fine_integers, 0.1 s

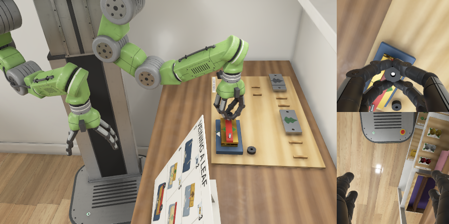R 316 38 92, 0 0 -100, 0 100 0, 126, tips 18 -74 147, 18 74 147, -18 74 147, -18 -74 147. L 230 518 79, 0 0 -100, -20 98 0, 0, tips 20 6 145, 18 -9 145, -18 -6 145, -18 8 145. Base. Camera 1056 243 755, -79 6 -61, 12 99 -7
31570,3827,9189,-3,-31401,27,12610,1842,-7382,14668,1842,7364,14674,-1842,7364,14674,-1842,-7364,14674,23024,51843,7873,3201,-31217,52,0,1985,570,14517,1842,-866,14538,-1842,-599,14462,-1842,758,14548,0,0,0

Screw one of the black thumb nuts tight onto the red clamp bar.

31565,3806,9187,-3,-31409,10,12610,1842,-7381,14669,1842,7362,14674,-1842,7362,14675,-1842,-7362,14675,23063,51808,7990,-4183,-31162,-14,36,1874,-490,13974,1842,849,13662,-1842,884,13674,-1842,-961,13628,-7,15,-3
